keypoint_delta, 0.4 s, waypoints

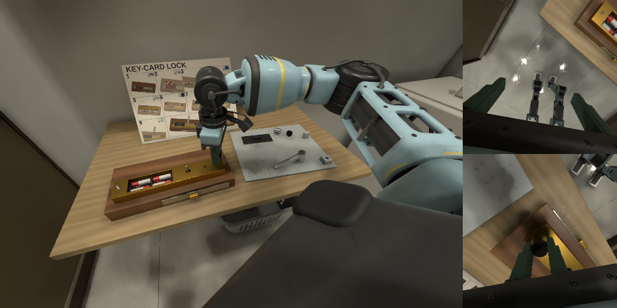R -43 350 359, 1 100 0, -13 0 -99, 24. L -292 167 22, 0 100 0, 76 0 65, 110. Base. Head -40 43. Camera 451, 0 69 73, 100 0 0

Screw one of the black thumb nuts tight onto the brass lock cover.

R501510500495500476501500523 L500500500 B500500500
